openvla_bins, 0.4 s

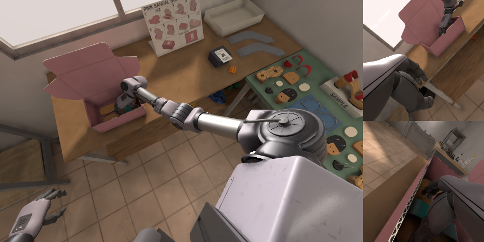R -332 -60 814, -13 42 90, -89 36 -29, 96, tips 15 -18 121, 25 98 126, 5 98 126, -16 100 122, -38 94 107. L -455 310 497, -10 25 96, 26 94 -22, 36, tips 15 -21 124, 23 -73 125, 5 -73 125, -13 -73 122, -34 -73 110. Base. Camera 1591, 0 -36 -93

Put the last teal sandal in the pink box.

128 123 114 128 128 128 241 128 135 131 128 128 128 128 128 128 128 128 128 128 128 128 128 128 128 128 128 128 96 128 128 128 128 128 128 128 128 128 128 128 128 128 128 128 128 128 128
